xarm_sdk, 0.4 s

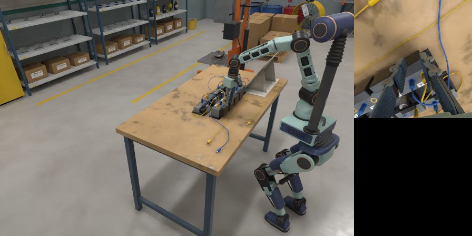R 402 307 142, 7 -1 -100, -2 100 -1, 29. Base. Camera -559 1472 944, 67 -51 -53, -62 -79 -2
arm.set_servo_cartesian([402.0, 306.7, 142.4, -179.5, 4.3, -179.1])
arm.set_gripper_position(179)
base.move(0.0, 0.0, 0.0)

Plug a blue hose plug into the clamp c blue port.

arm.set_servo_cartesian([364.6, 341.0, 133.7, -179.6, -8.0, -191.4])
base.move(-0.1, 0.1, 0.0)
